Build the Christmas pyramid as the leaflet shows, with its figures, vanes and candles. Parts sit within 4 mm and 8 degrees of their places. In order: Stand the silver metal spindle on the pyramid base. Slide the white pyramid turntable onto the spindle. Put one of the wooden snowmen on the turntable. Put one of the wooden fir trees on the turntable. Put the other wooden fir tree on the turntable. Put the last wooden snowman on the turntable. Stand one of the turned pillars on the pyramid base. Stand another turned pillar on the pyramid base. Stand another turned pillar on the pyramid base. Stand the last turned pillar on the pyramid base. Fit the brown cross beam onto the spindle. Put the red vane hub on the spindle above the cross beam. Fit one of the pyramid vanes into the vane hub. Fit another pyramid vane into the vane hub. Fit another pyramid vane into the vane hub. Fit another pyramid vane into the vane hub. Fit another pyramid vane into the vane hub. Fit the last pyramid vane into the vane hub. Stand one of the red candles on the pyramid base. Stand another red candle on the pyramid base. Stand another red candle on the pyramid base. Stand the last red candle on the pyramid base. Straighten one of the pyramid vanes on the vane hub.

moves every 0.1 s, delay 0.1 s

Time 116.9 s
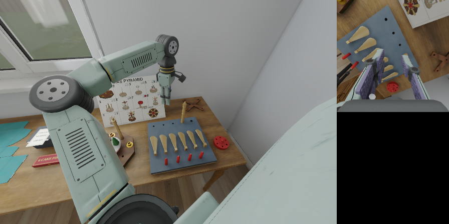C543 R500587372500600499534501594035e437542309 E465543

R544506516
R535506513
R524507508
R513506504
R505503502
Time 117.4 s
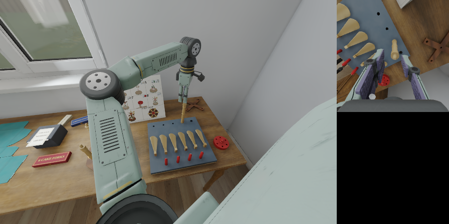C543 R521591379500600499534501594035e454544320 E465543

hold
hold
R499507500
R499515500
R499522500
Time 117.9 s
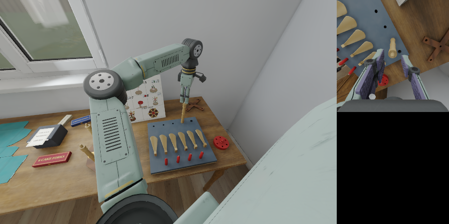C543 R522592379500600500534500594035e454545321 E465543

R500524500
R500522500
R500518500
R499513500
R500508500
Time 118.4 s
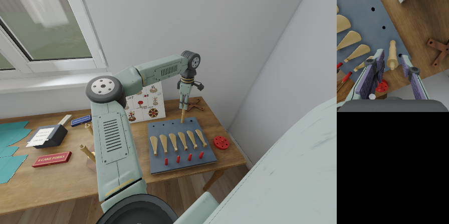C543 R522604379500600500534500594035e452550322 E465543

R500503500
hold
hold
R500500500500500500477
hold
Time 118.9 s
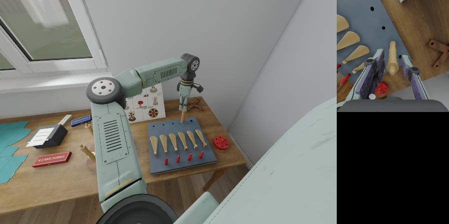C543 R522606379500600500534500594035e452551322 E465543

hold
hold
hold
hold
hold
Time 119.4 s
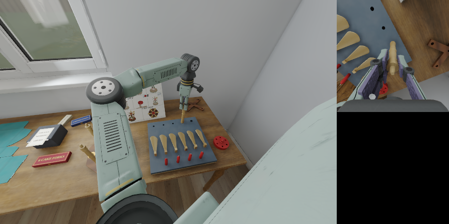C543 R522606379500600500534500594019e452551322 E465543

R500500500500500500490
R500496500
R500490500
R500484500
R499480499
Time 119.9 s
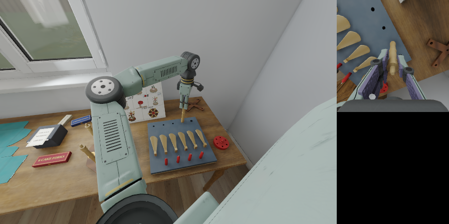C543 R522603379500600500534500594018e452550322 E465543

R492477495
R481475487
R469477479
R461480473
R457485469499501500500
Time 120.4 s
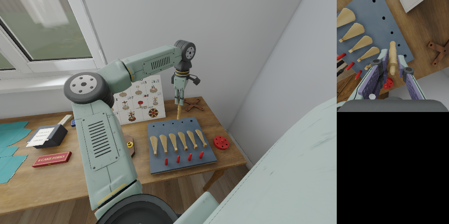C543 R512591373500600501534499594018e446544316 E465543

R455489468499502500500
R454494467499503500500
R454498466499503500500
R454501466499503500500
R455503467499503500500
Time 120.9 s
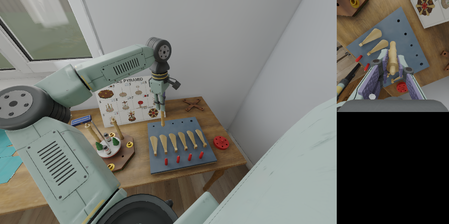C543 R488587355501600501537499593018e424543296 E465543

R454505467499503500500
R455507467499502500500
R454509467499502500500
R454509467499503500500
R454510467499503501500e483507445
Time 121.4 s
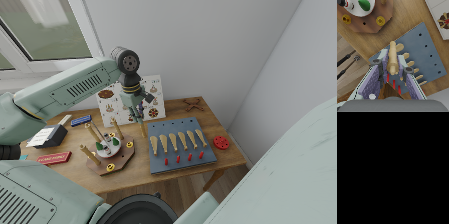C543 R463590337501600501542499591018e408550272 E465543

R455512468499502501500e490498442
R459513471e492505448
R463513474500501500500e495509455
R472512481e499503465
R482510487e502497476
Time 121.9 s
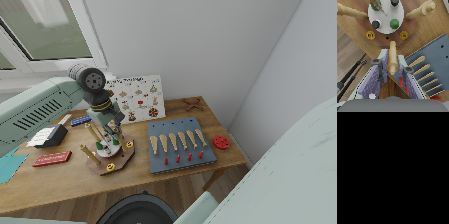C543 R442597321500600500544500590018e402554244 E465543

R491507493e502496487
Re501498496
hold
hold
R500501501
R500503501
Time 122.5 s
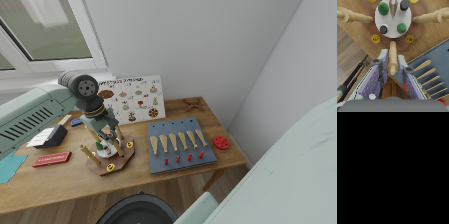C543 R438600319500600500545500590018e403553237 E465543

R500505501
R500506500
R500506500
R500506500
R500505500
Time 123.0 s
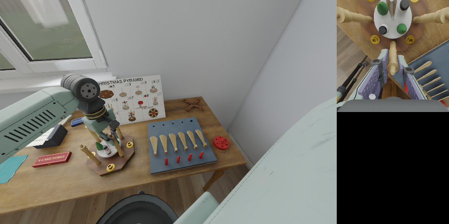C543 R438602319500600500545500590018e402554237 E465543

R500505500
R500505500
R500506500500500500500
R500505500
hold
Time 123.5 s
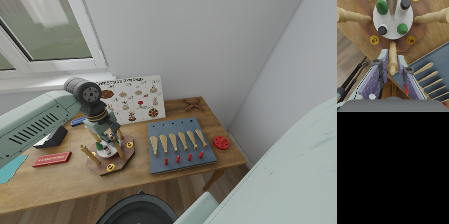C543 R438605319500600500545500590018e402556237 E465543

R500501500
hold
hold
R500500500500500500513
hold
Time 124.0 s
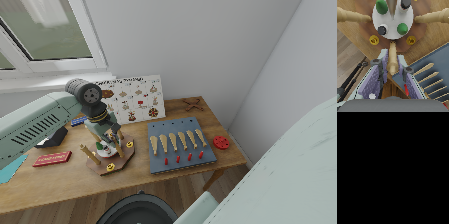C543 R438606319500600500545500590018e402556237 E465543

hold
hold
hold
hold
R500497500
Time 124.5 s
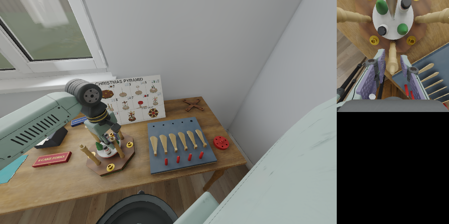C543 R438606319500600500545500590031e402556237 E465543

R500491500
R500485500
R500481500
R502478501
R508478504
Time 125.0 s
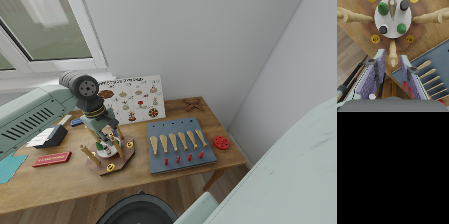C543 R438599319500600500544500590031e402553237 E465543

R517480508
R530485514500501500500
R541492519e509480536
R547498522500502500500
R547502524500502500510e510491547
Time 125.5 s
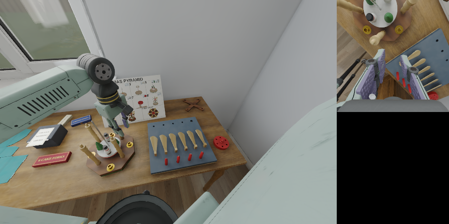C543 R453591326500600500546501589031e405545248 E465543

R546506524500502500500e508506554
R547510526500502499500e511507555
R545512526500503499500
R545513525501503500500
R543514525501503500500e520511549
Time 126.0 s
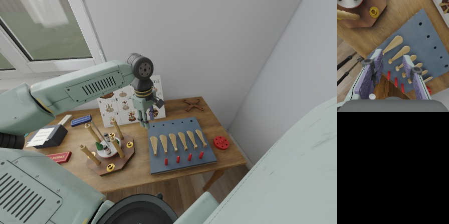C543 R478595340499600499550501587041e412544276 E465543

R543516527501503499500e522520551
R543518528500503499500
R542518527501503500500
R542518527501504500500
R540519528501504500500
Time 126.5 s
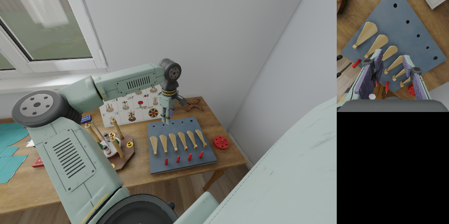C543 R501604354499600499555501584041e425549302 E465543

R540520528501503499500
R541520528501503499500
R540520528501503500500
R540520529501503500500
R541520529501503499500
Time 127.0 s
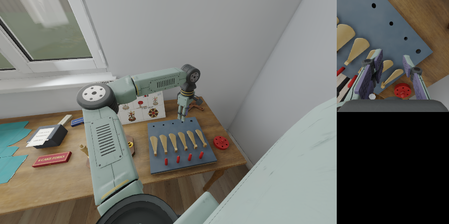C543 R523615369499600499560502580041e445554320 E465543

R540519529501503499500
R540519528501503500500
R541518529
R542518529501502500500
R540516527502502499500
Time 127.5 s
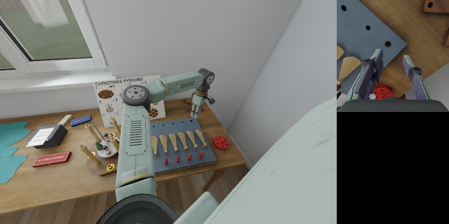C543 R545625384499600498563502578041e470562331 E465543

R537514524502502499500
R529509520
R520506514
R511503509
hold
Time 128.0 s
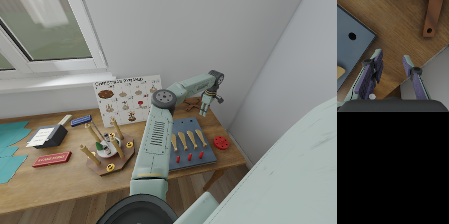C543 R562631394499600499565501576041e494569334 E465543

R500500502
hold
hold
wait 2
B506498500
B518493500
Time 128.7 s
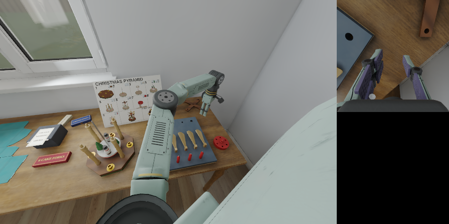C543 R562631395500600500565500576041e495569334 E465543

B533487499
B544482499
B549479499
B546481499
B538485499
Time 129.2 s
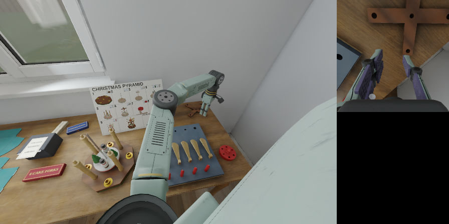C543 R562631395500600500565500576041e495569334 E465543

B525490499
B509496499
hold
hold
hold
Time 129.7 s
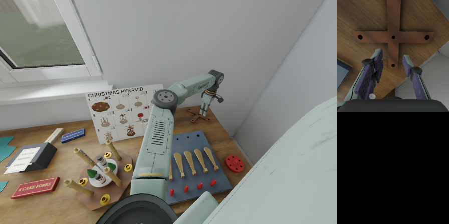C543 R562631395500600500565500576041e495569334 E465543

hold
hold
hold
R503498500
R505496500
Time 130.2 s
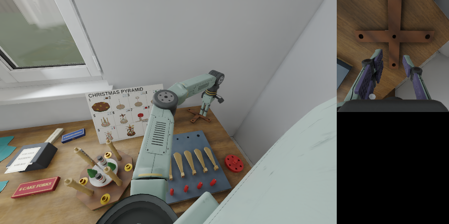C543 R562631395500600500565500576041e495569334 E465543

R503499500
R499503500
hold
R499501500
hold
